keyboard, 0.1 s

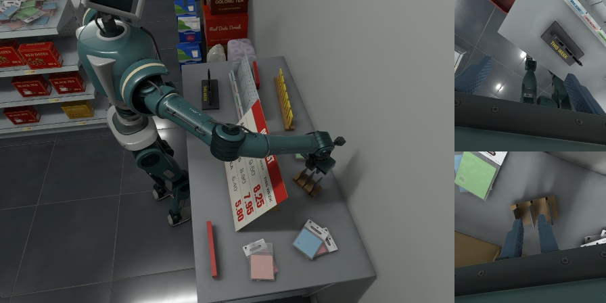R 328 850 510, 20 97 17, 65 0 -76, 22. L -161 614 1203, 0 100 0, 54 0 -84, 110. Base. Camera 993, 0 82 57, 100 0 0

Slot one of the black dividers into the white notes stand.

R> d1 f6 w1
